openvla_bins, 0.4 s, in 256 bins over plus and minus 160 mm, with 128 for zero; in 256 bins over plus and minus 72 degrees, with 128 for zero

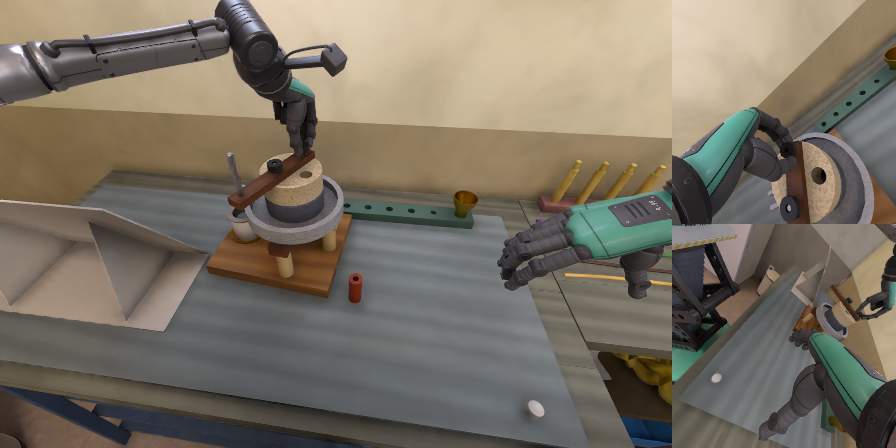R 294 81 380, 1 73 68, -99 -8 10, 96, tips 15 -27 114, 21 120 115, 4 120 116, -13 121 113, -28 117 92. L -63 -148 558, 0 73 69, -26 66 -70, 19, tips 15 -28 124, 24 -63 126, 7 -62 125, -10 -42 56, -22 -42 51. Base. Head 8 38. Camera 538, -1 -73 -68

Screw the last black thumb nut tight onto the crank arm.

128 128 128 128 128 128 255 128 128 128 128 128 128 128 128 128 128 128 128 128 128 128 128 128 128 128 180 177 10 128 128 128 128 128 128 128 128 128 129 127 127 128 128 128 128 128 128 128 128
